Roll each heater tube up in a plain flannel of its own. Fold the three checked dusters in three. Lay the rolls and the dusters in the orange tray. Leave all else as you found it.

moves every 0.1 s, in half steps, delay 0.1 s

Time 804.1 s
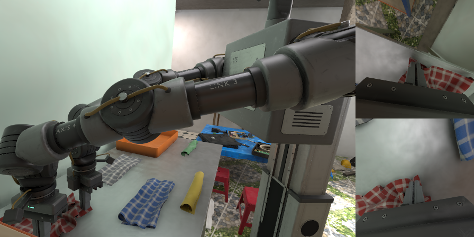C512 R434608386499600500591500458002e472509425 L424608351499600500401500516003e482518338

R507472507500470500500 L513474495500512498500e502506470
R507474509500480500500 L514474498e502506470
R507476509500486500500 L512476497e503506472
R505476511500492500500 L508476499500500500500e503502476
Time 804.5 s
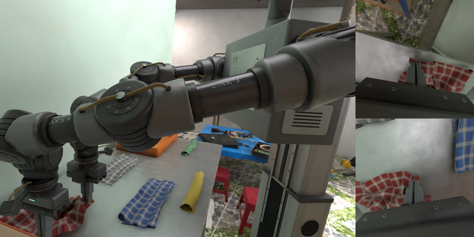C512 R435602388500600500597500476002e468502431 L426602350500600500403500523003e482519332

R507478511500494500500 L506476501500498502500e497486477
R507478513500494500500 L508476501e491468475
R510472515 L514474500500496498500e492458469
R510468521500496498500 L520470500500494498500e492466467
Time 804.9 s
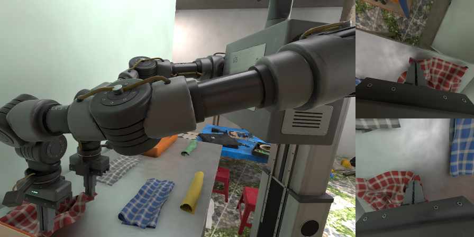C512 R436598389500600500598501481002e466499435 L427598350498600500402499522003e481516328

R512466522500494498500 L520466500500494498500e496470467
R512466522 L518466502500494498500e497466471
R512466522500496500500 L516466502500492498500e497464475
R510466521500494500500 L516466504500492500500e497466475
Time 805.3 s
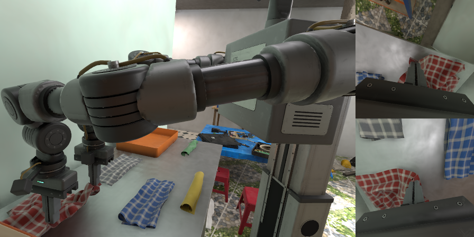C512 R439590394500600500599500484002e463491444 L432590351500600500401500517003e480507319

R508466521500494500500 L516466504500494500500e499468478
R508468519500494500500 L516466502500494498500e500470482
R508468517500494500500 L516468504502494498500e498470484
R506468517500494500500 L513468506500494500500e497466488
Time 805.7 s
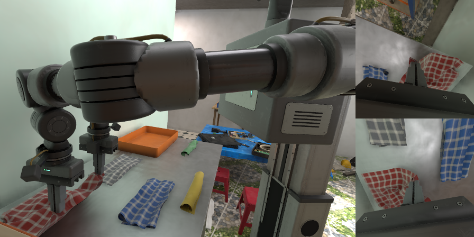C512 R441583399500600500599500488002e462485450 L435583351500600500401500512003e480501315

R506466517500494498500 L515466508500494500500e497464490
R506468517500494498500 L515466510500494500500e499466492
R506468517500494500500 L515468508500496500500e499464492
R506468515500494500500 L515468506500496500500e499458492
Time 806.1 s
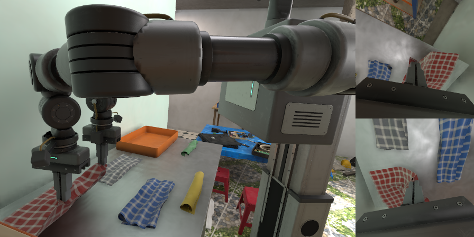C512 R441577402500600500600500492002e462481453 L437577353500600500400500508003e480495313

R504468515500494500500 L513468506500494500500e499460494
R503468512e501482510 L511468505500494498500e500460496
R503470510500496500500e503478512 L512470503500496498500e500462498
R503470508500496500500 L510470503500496500500e502460496
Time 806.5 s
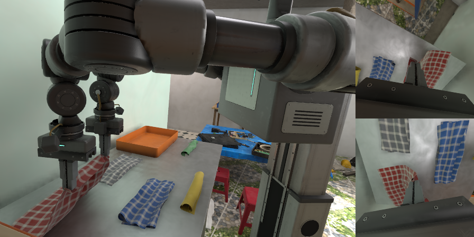C512 R442570405500600500600500496002e462475458 L441570354500600500400500504003e480485312

R503470508500496500500 L508470501e505456495
R505472507500496500500 L508472501500498500500e504460497
R503472506 L508470501500496498500e504466497
R502472504500498500500 L508472501e504470497
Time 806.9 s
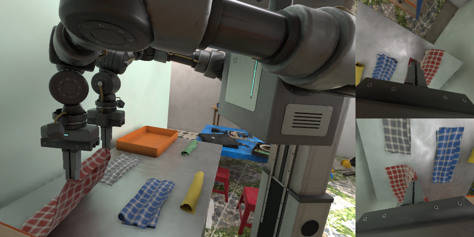C512 R443563407500600500600500499002e463470460 L442563354500600500400500502003e481476311

R502474504500496500500 L506474499500498500500e504472498
R502472504 L504472498500498500500e506466499
R502470504 L504470500e508460501
R502466502 L504466500e507458505
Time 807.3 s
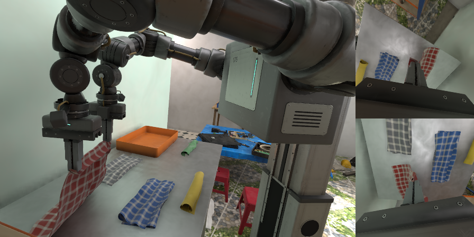C512 R443557408500600500600500500002e463466462 L443557354500600500400500500003e482469311

R502462502 L502462500e509454505
R502458502e512458499 L500458500e511454505
R502456502e514452498 L500454498e511456505
R500452502e514458498 L502452498e513454506
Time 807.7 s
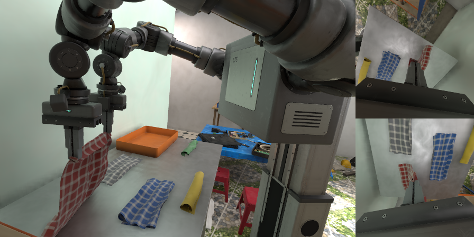C512 R444550408500600500600500500002e465460462 L444550354500600500400500500003e483462312

R500454502 L502454496e515454506
R500456502 L500458498e513462506
R500460502 L498460498
R500468502 L498468498
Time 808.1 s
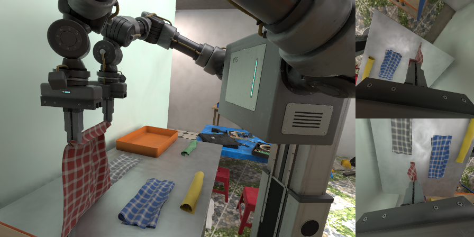C512 R443539408499600500600501500002e468451463 L444539354500600500400500500003e487451313

R500478502e508480497 L500478498
R500486502e509482495 L500486498
hold
hold
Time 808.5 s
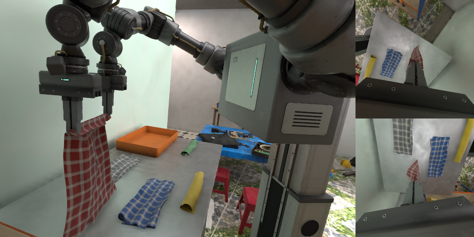C512 R443535408500600500600500500002e469448462 L444535354500600500400500500003e488450313

hold
hold
hold
R500498500 L502496498
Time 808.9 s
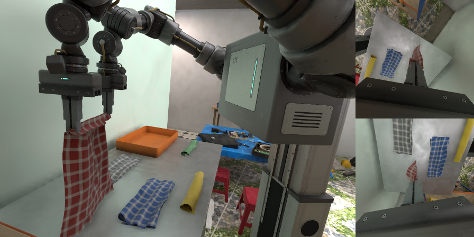C512 R443535408500600500600500500002e470448462 L444535354500600500400500500003e488449313

R500484500e500484498 L502484498e500484500
R502468502e500466498 L500468498e500468500
R502456502e500456498 L500456500e500458500
R502454502e500456498 L502454500e500456500
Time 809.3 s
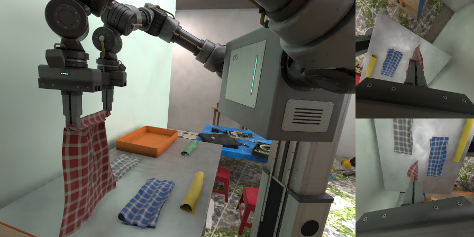C512 R443530408500600500600500500002e470442462 L444530354500600500400500500003e488444313

R500458502e498460498 L500458498e500458500
R500472500e496468498 L500472498e498466500
hold
hold
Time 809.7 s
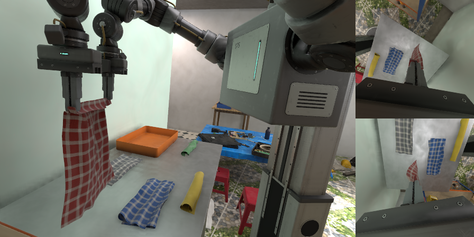C512 R444522408500600500600500500002e469435462 L444522354500600500400500500003e488437313

hold
hold
hold
hold
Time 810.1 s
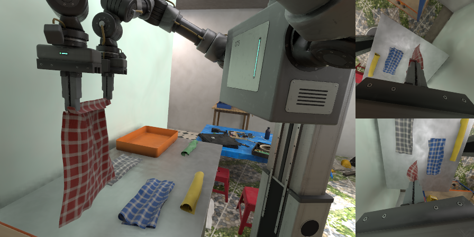C512 R443523408500600500600500500002e469436462 L444523354500600500400500500003e488437313

hold
hold
hold
hold
hold
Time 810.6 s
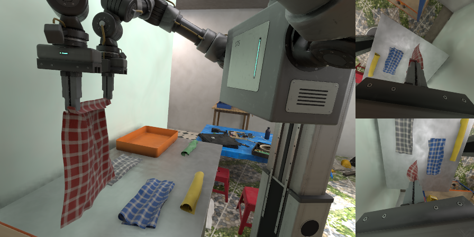C512 R444523408500600500600500500002e469436462 L444523354500600500400500500003e488437313

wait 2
B500500497
B498500489
B497500477
R501500506 L502498504 B495500465
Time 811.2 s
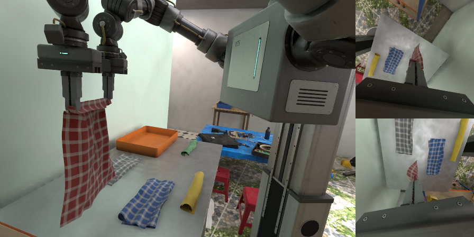C512 R444523409500600500600500499002e470436463 L443523355500600500400500501003e487437314

R501500508500500500500 B494500454
R502500508 B492500444
L500498504 B491500437
B490501432
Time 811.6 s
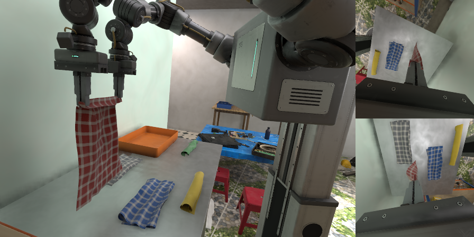C512 R448523428500600500599500486002e482436478 L441523374500600500401500514003e479437328

R502498502 B490501426
B489501423
B488501420
B488501420
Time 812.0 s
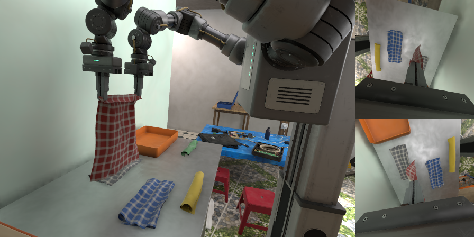C512 R464523460500600500593500463002e512436502 L443523409500600500407500537003e468437359

B489501422
B490501426
B491501432
B491501437
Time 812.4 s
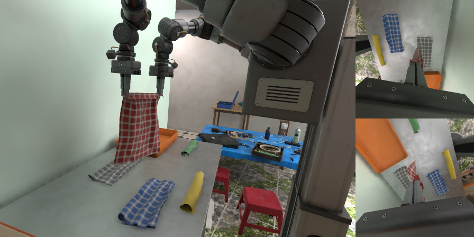C512 R485523485500600500582500443002e540436515 L453523441500600500418500557003e466437385

B492501445
B494500455
R501500497 B495500466
L496500495 B497500476
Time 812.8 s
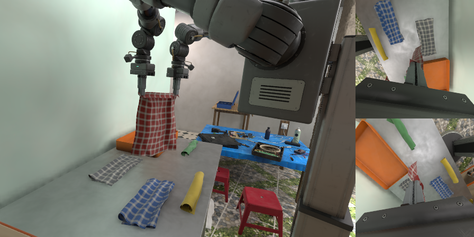C512 R502523499499600500572500431002e559436520 L464522460500600500428500569003e467437401

B498500487
R495498497 L495500494
hold
hold
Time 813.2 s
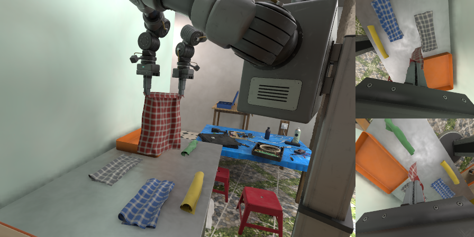C512 R505523501500600500570500428002e562436520 L466523463500600500430500572003e467437403

hold
L501500502
hold
hold
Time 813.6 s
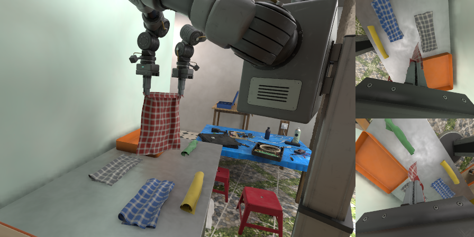C512 R505523501500600500570500428002e562436520 L466523463500600500430500572003e467437403

hold
hold
hold
hold
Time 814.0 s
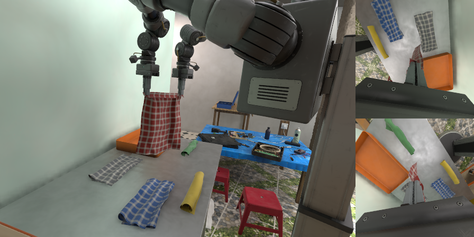C512 R505523501500600500570500428002e562436520 L466523463500600500430500572003e467437403

hold
hold
hold
hold
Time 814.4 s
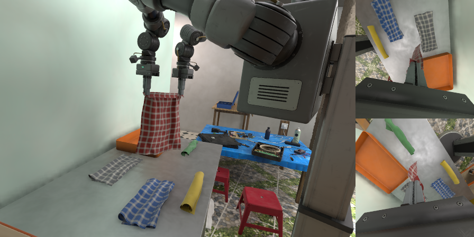C512 R505523501500600500570500428002e562436520 L466523463500600500430500572003e467437403

hold
hold
hold
hold
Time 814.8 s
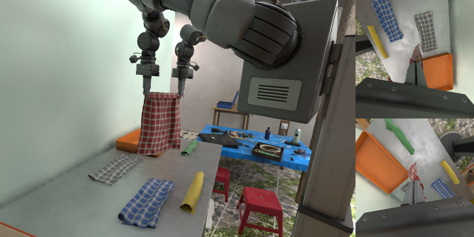C512 R505523501500600500570500428002e562436520 L466523463500600500430500572003e467437403

hold
hold
hold
hold
R498500501500498500500 L502500499500498500500
